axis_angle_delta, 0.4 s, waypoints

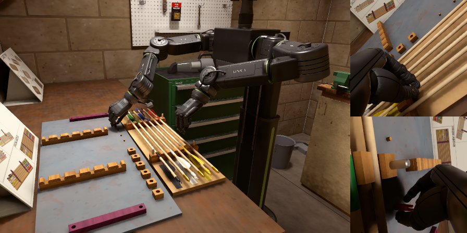R 663 -44 26, 25 -43 -87, 87 50 0, 7, tips 13 25 104, 13 54 105, 6 37 62, -9 33 55, -18 33 50. L 484 244 81, 0 0 -100, -100 1 0, 0, tips 13 -36 105, 20 -44 106, 5 -43 106, -9 -34 56, -18 -32 50. Base. Camera 867 956 445, -41 -84 -36, -90 43 1

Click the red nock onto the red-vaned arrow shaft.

right gripper: 0.1; thumb: 0.0 0.5 0.0; index: 0.0 -0.4 0.0; middle: 0.0 0.0 -0.1; ring: 0.0 0.0 0.0; little: 0.0 0.0 0.0
left gripper: 0.1; thumb: 0.0 -0.6 -0.2; index: -0.1 0.1 -0.1; middle: 0.0 0.3 -0.2; ring: 0.0 0.0 -0.2; little: 0.0 -0.1 -0.2
base: 0.0 0.0 0.0
